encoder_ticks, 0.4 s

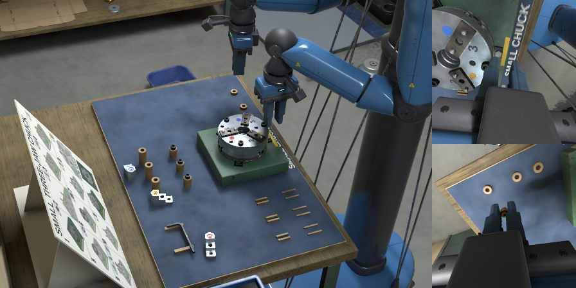R joints -7 -24 130 0 -106 -160, 280 -194 126, 0 0 -100, 23 97 0, 12. L joints -45 -12 119 1 -107 -45, 271 17 114, -1 0 -100, -100 1 1, 19. Torso joints 828. Base. Camera 932 1251 1250, -29 -69 -66, -94 35 4
1967,1776,3529,2047,839,229,12,1536,1910,3403,2057,829,1535,19,828,0,0,2048

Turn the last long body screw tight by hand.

1975,1774,3530,2048,842,221,0,1507,1909,3407,2047,827,1564,20,828,0,1,2049
